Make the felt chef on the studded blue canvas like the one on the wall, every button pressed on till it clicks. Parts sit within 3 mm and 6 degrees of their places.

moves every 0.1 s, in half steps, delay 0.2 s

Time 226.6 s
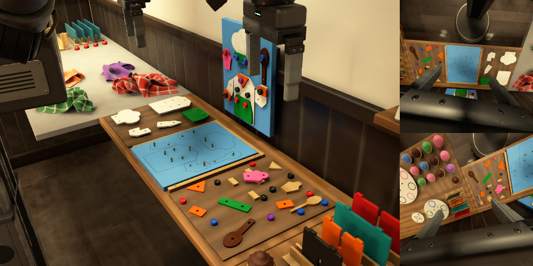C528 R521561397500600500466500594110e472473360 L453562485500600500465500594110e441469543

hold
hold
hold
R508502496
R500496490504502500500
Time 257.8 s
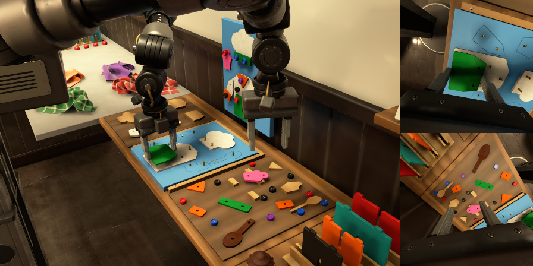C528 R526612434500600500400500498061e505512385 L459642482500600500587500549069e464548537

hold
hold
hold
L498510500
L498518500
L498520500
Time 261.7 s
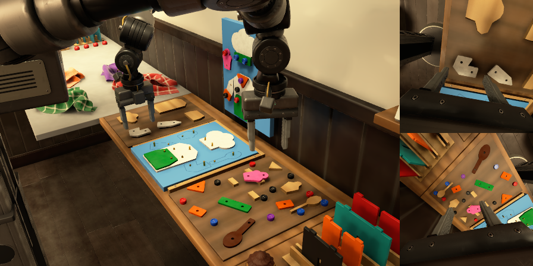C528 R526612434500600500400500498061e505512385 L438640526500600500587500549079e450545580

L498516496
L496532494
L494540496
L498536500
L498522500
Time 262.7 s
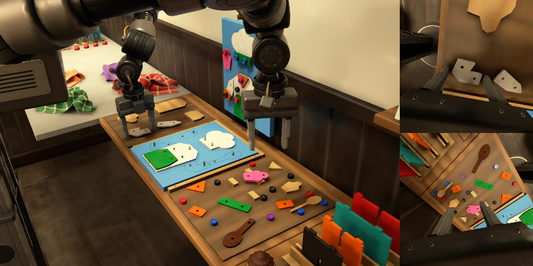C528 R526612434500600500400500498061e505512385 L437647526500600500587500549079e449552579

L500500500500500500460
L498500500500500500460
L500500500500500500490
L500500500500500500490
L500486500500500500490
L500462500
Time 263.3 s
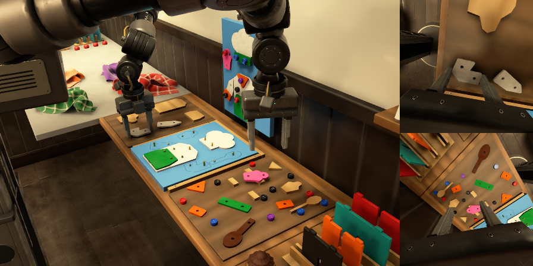C528 R526612434500600500400500498061e505512385 L437647526500600500587500549065e449552579

L512444488
L531440463e535436459
L553454437
L568478418
L576496410
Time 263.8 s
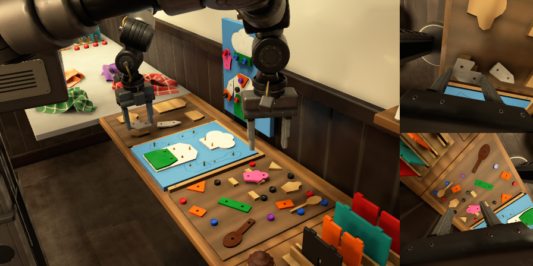C528 R526612434500600500400500498061e505512385 L439639523500600500587500549065e453544576

L578502408
L578502408
L578502408e524496411
L578502406
L578502408
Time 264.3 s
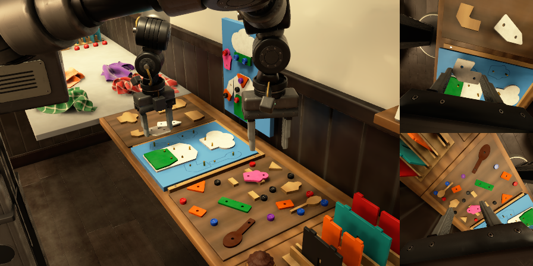C528 R526612434500600500400500498061e505512385 L457636502499600501587500549065e462541556

L578504408
L578502410
L566506422
L551512441
L531522463
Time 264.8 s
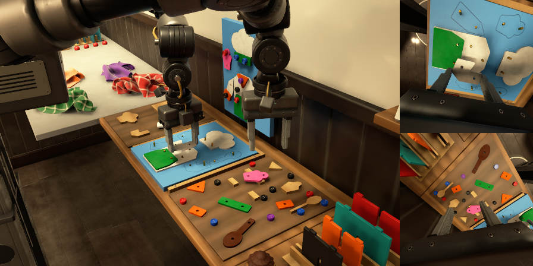C528 R526612434500600500400500498061e505512385 L477637480499600500587500549065e465541532

L516526484
L504522496
L500512502
hold
hold
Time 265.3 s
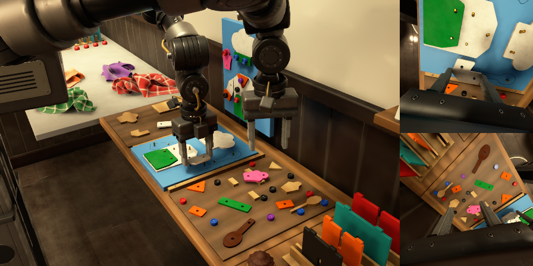C528 R526612434500600500400500498061e505512385 L485641471500600500587500549065e464545521

L500500500
hold
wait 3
L500512500
L500524500
L500528500
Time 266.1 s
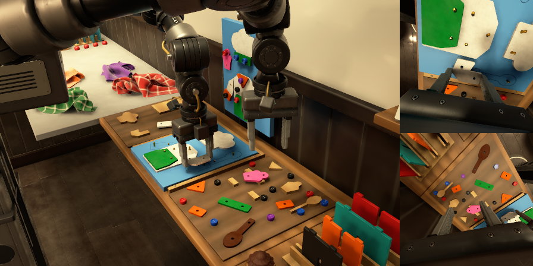C528 R526612434500600500400500498061e505512385 L485642471500600500587500549065e464545521

L500520500500498500500
L500512500
hold
hold
L500500500498500500510
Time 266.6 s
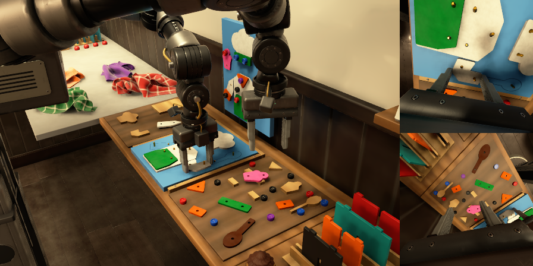C528 R526612434500600500400500498061e505512385 L485647471500600500587500550065e464549520

L500500500498500500508
hold
hold
hold
hold
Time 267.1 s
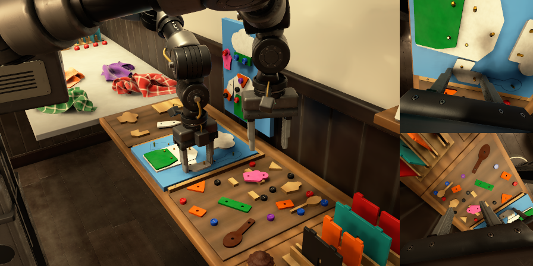C528 R526612434500600500400500498061e505512385 L485647471500600500587500550065e464549520

L500496502
L500476502
L498452504500504500500
L487442524500522500500
L475446551500544500500
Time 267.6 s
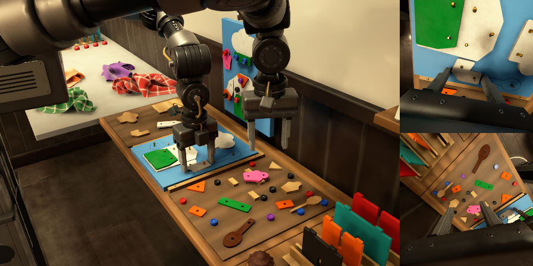C528 R526612434500600500400500498061e505512385 L485645471500600500587500550073e464548521

L468468575500562500500
L464488585500572500500
L460500589500576502500
L460502589500576502500e496472574
L460502587502574500500
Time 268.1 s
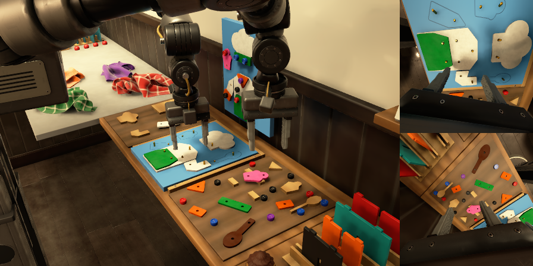C528 R526612434500600500400500498061e505512385 L479636483500600500599500515073e465538536

L460502587502574500500
L460502587500576500500
L462502587500576502500
L462502589500576502500
L462502587500576500500e474476573
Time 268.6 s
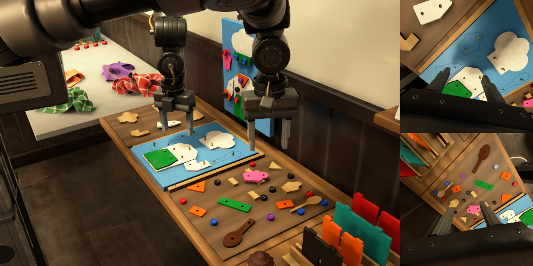C528 R526612434500600500400500498061e505512385 L470636502500600500591500458073e463532554

L462502587500576500500e466490583
L460500585500574500500e460504585
L460502585500574500500e456510585
L464504579502568500500e452520583
L475512559502550500500e459528561
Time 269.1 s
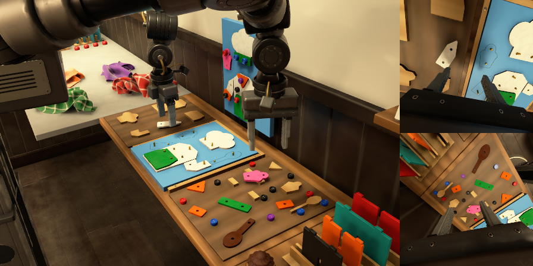C528 R526612434500600500400500498061e505512385 L460636526500600500542500409073e455529574

L485522534500530500500e473530537
L494518514500514500500
hold
hold
hold
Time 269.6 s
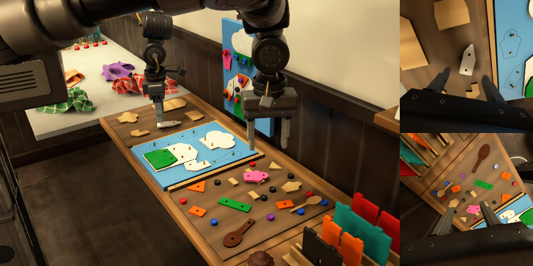C528 R526612434500600500400500498061e505512385 L454640538500600500506500400073e446534587

hold
hold
hold
L500508498500500500474
L500516498
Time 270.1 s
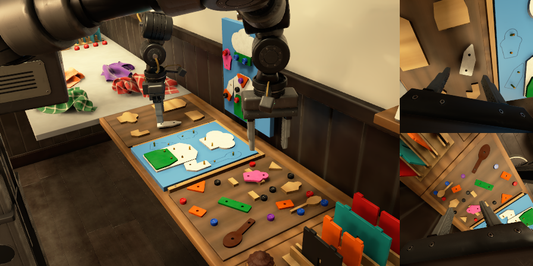C528 R526612434500600500400500498061e505512385 L454640538500600500506500400073e446534587

L500522500500498500500
L500522500
L500526500
L500528500
L500520500
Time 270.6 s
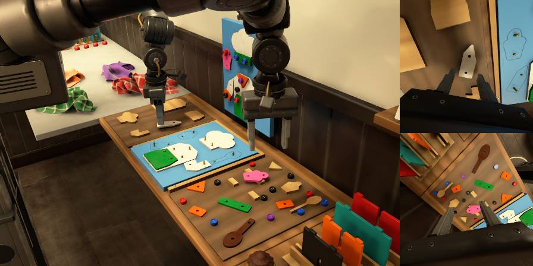C528 R526612434500600500400500498061e505512385 L454643538500600500506500400047e447538587

hold
hold
hold
L500500500500500500460
L500500500500500500460
L500500500500500500460
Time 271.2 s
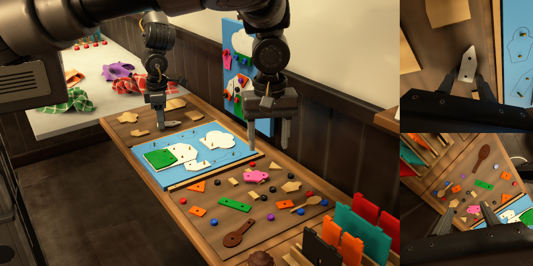C528 R526612434500600500400500498061e505512385 L454647538500600500506500400047e446541586

L498500500500500500465
hold
hold
L500488500
L500466500
L500448482
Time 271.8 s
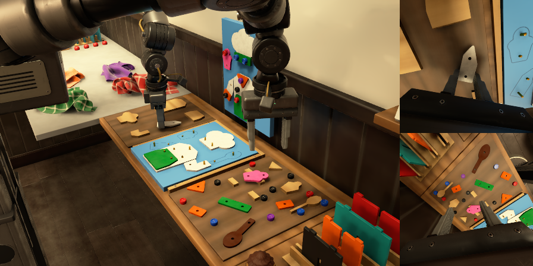C528 R526612434500600500400500498061e505512385 L454647538500600500506500400034e446541586

L497444450
L496458418e548470427
L494480394e558492405
L493494386e556506393
L493502384e549512389
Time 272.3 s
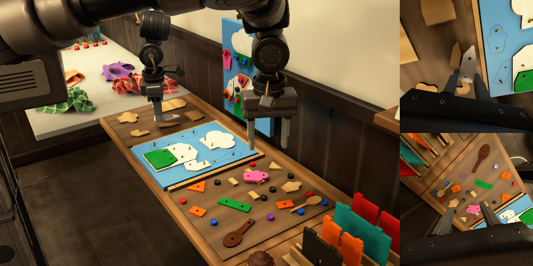C528 R526612434500600500400500498061e505512385 L453637528500600500506500400034e451534580

L494506402
L494516426
L495520456
L500526480
L500522496
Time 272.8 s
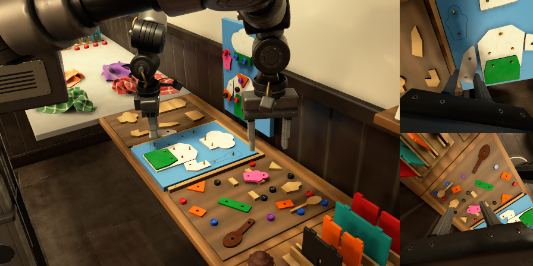C528 R526612434500600500400500498061e505512385 L452638504500600501507501400034e462536556

L500512500
hold
hold
hold
hold
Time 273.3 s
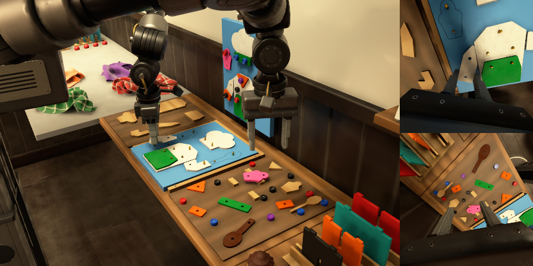C528 R526612434500600500400500498061e505512385 L452642503500600500506500400034e462540553

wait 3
L500500502
hold
hold
L500500500
hold
hold
L500512500
L500524500498500502500
L498528500
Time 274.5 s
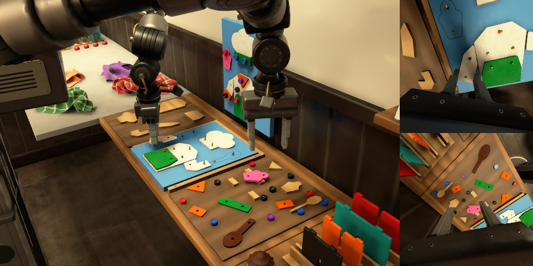C528 R526612434500600500400500498061e505512385 L452642503500600500506500400034e462540553

L500526500
L500528500
hold
hold
hold
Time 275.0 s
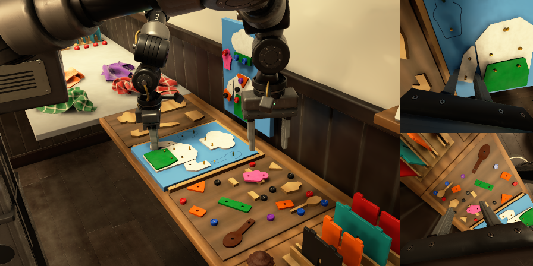C528 R526612434500600500400500498061e505512385 L452647503499600500507500400034e462545554

R500498500500500500516 L500500500500500500510
R500500500 L500500500500500500507
hold
hold
R500502502 L500496500
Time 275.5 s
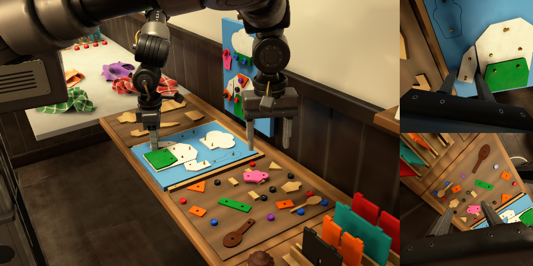C528 R526612434500600500400500498073e505512385 L452647503499600500507500400043e462545554

R498512512 L500476500
R495528526 L498452506
R493550546 L495430526
R491566562 L489422552
R490574572 L482432582e476430577
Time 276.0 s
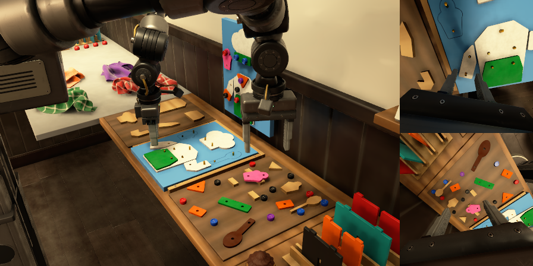C528 R525616437500600500400500498077e506514387 L452641503499600500506500400041e462541554

R490574574 L476450603
R490570566e510548572 L475462611
R491564554 L475464611500500500500
R493550534 L475464611
R494538516 L475466609502500500500
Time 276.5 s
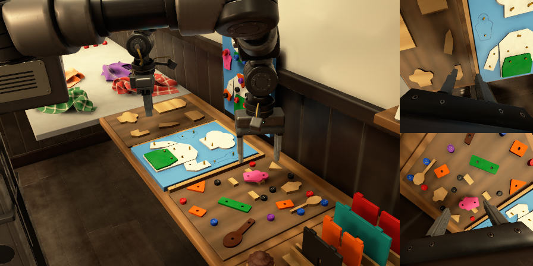C528 R523633453500600500400500498077e510526404 L447627525499600499507499400041e455527574

R500518504 L476466605
R500506500 L476466599e408464586
L480474578
L487482554
L495492526
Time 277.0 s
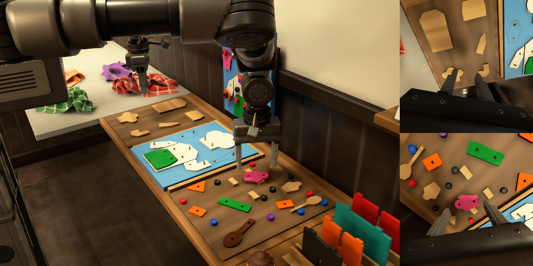C528 R522640457500600500400500498077e510532410 L442619548500600500507500400041e434519600

hold
L502500500
hold
hold
hold
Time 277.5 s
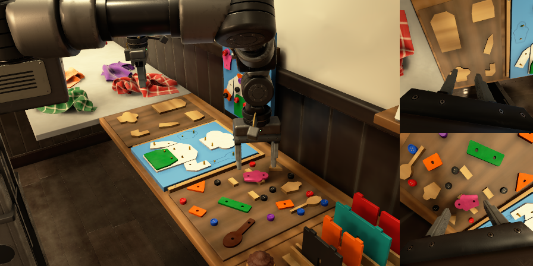C528 R522640457500600500400500498077e510532410 L440617555500600500506500400041e426516605

R500516500498498500500
R500532500
R500542500
R500536500
R500522500
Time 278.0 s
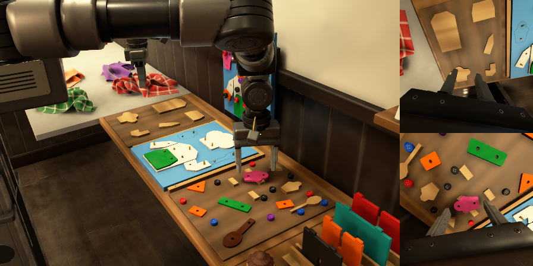C528 R522643457500600499400500497077e510534411 L440617555500600500507500400041e426516605

hold
L498498500
hold
R500500500
R500500500500498500460
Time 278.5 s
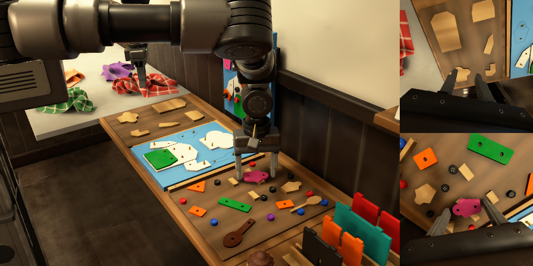C528 R522647457500600499400500497077e510538412 L440617555500600500506500400041e426516605

R500500500500498500460
R500500500500500500460
R500500500500500500490
R500488500500500500490
R498468500500500500490
